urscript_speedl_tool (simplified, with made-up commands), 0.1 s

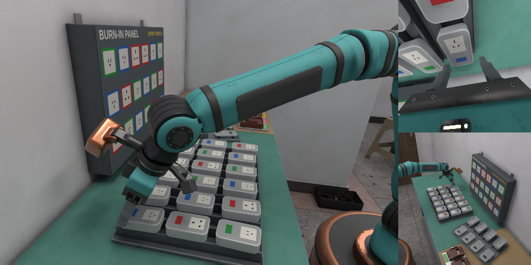R -132 361 427, -42 91 6, -14 0 -99, 68. Camera 437, 2 39 92, 100 -4 0

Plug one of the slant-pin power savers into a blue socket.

speedl(in_tool([0.034, -0.009, 0.012, 0.00, 0.00, 0.00]), a=5)
rq_move(96)
